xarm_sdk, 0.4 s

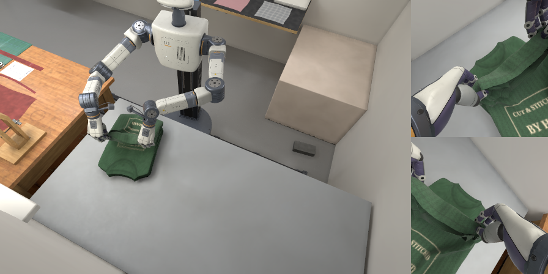R 685 -187 171, -26 6 -96, 94 23 -24, 0, tips 14 49 121, 27 55 125, 2 59 127, -13 51 122, -28 52 110. L 647 12 155, -25 -11 -96, -97 1 25, 0, tips 27 -42 123, 22 -60 127, 4 -52 124, -12 -48 121, -28 -49 109. Base. Camera 1248 469 1299, -53 -12 -84, -28 96 4
right.set_servo_cartesian([684.7, -186.7, 171.0, -165.8, -6.4, 101.8])
right.set_gripper_position(0)
right.move_thumb(14.0, 48.6, 120.9)
right.move_index(27.2, 54.9, 124.6)
right.move_middle(2.0, 58.6, 127.0)
right.move_ring(-12.8, 51.1, 121.7)
right.move_little(-28.0, 52.0, 109.7)
left.set_servo_cartesian([647.3, 11.6, 155.4, 165.7, -6.6, -89.1])
left.set_gripper_position(0)
left.move_thumb(27.2, -42.1, 122.8)
left.move_index(21.7, -60.5, 127.3)
left.move_middle(4.2, -51.5, 124.4)
left.move_ring(-12.4, -47.8, 121.5)
left.move_little(-27.8, -49.1, 109.2)
base.move(0.0, 0.0, 0.0)

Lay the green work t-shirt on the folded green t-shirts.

right.set_servo_cartesian([699.9, -184.5, 157.9, -164.9, -6.7, 101.4])
right.move_thumb(20.8, 77.4, 103.0)
right.move_index(19.4, 37.5, 115.8)
right.move_middle(4.5, 42.6, 118.9)
right.move_ring(-12.5, 50.6, 122.1)
right.move_little(-27.9, 52.4, 109.2)
left.set_servo_cartesian([660.7, 13.4, 144.4, 164.7, -6.5, -89.0])
left.move_thumb(21.3, -77.3, 101.9)
left.move_index(19.4, -31.4, 113.9)
left.move_middle(4.5, -42.5, 118.9)
left.move_little(-27.7, -49.1, 109.2)
